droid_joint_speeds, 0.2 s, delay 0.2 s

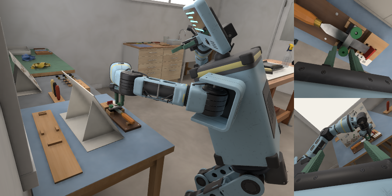R joints 103 38 -24 136 -91 78 52, 368 -72 418, 40 84 -37, 78 -52 -34, 110. L joints 119 18 -98 63 -85 84 133, 627 132 72, 0 0 -100, 100 -3 0, 34. Torso joints 407. Base. Camera -88 932 567, 50 -77 -39, -82 -56 7

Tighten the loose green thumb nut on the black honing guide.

[0.00, 0.00, 0.00, 0.00, 0.00, 0.00, 0.00, 0.00, 0.00, 0.00, -0.01, -0.01, 0.00, 0.00, 0.64, 0.69, 0.000, 0.000, 0.000, 0.00]
